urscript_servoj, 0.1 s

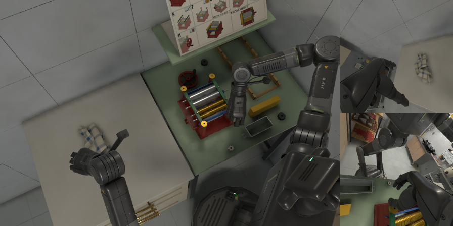R joints -24 102 9 120 131 -70 -93, 253 -318 148, -1 -1 -100, -39 92 -1, 34, tips 18 22 124, 24 70 125, 6 71 126, -10 40 66, -21 39 60. L joints 89 22 -47 76 49 -102 36, 595 152 388, 0 0 -100, -100 0 0, 96, tips 15 12 123, 21 -106 124, 4 -106 125, -13 -107 122, -28 -104 102. Torso joints 382. Base. Camera 241 254 1329, 22 -36 -91, -89 -45 -3
servoj([-0.4167, 1.7767, 0.1638, 2.0933, 2.2816, -1.2221, -1.6188]) # right
rq_move(166) # right
set_thumb([0.018, 0.022, 0.124]) # right
set_index([0.024, 0.070, 0.125]) # right
set_middle([0.006, 0.071, 0.126]) # right
set_ring([-0.010, 0.040, 0.066]) # right
set_little([-0.021, 0.039, 0.060]) # right
servoj([1.5536, 0.3794, -0.8262, 1.3187, 0.8499, -1.7843, 0.6220]) # left
rq_move(0) # left
set_thumb([0.015, 0.012, 0.123]) # left
set_index([0.021, -0.106, 0.124]) # left
set_middle([0.004, -0.106, 0.125]) # left
set_ring([-0.013, -0.107, 0.122]) # left
set_little([-0.028, -0.104, 0.102]) # left
set_torso([0.382])
set_base([0.000, 0.000, 0.0000])

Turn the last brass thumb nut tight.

servoj([-0.5217, 1.8493, 0.2358, 2.0787, 2.3340, -1.1600, -1.6456]) # right
rq_move(176) # right
set_thumb([0.014, 0.026, 0.123]) # right
set_middle([0.006, 0.072, 0.126]) # right
set_little([-0.021, 0.039, 0.059]) # right
servoj([1.5539, 0.3778, -0.8269, 1.3176, 0.8493, -1.7843, 0.6225]) # left
set_base([0.000, 0.000, 0.0004])
